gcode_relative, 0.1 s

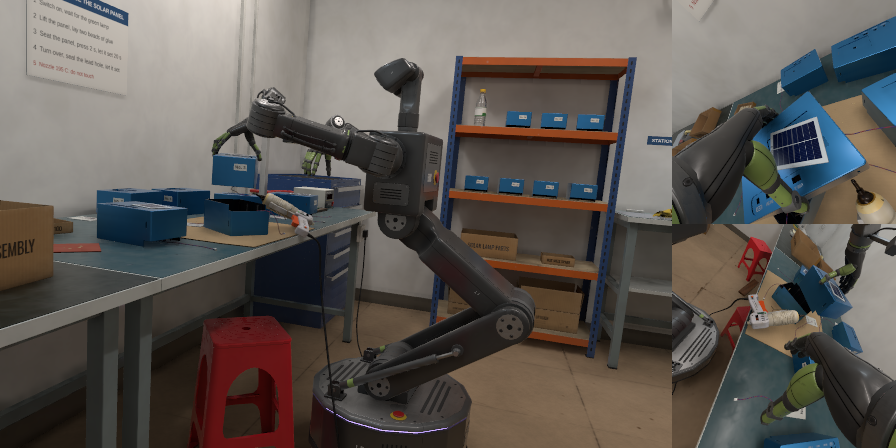R 418 -248 916, -1 0 -100, 17 99 0, 96, tips 15 -12 123, 21 106 124, 4 106 125, -13 107 122, -28 104 102. L 552 127 953, 1 0 -100, -89 -46 -1, 96, tips 15 24 116, 21 -120 115, 4 -119 118, -13 -118 116, -28 -111 98. Base. Camera -392 1544 965, 37 -92 -12, -92 -38 7

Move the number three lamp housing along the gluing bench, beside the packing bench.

M100 (base) -13.5 22.9 0.7
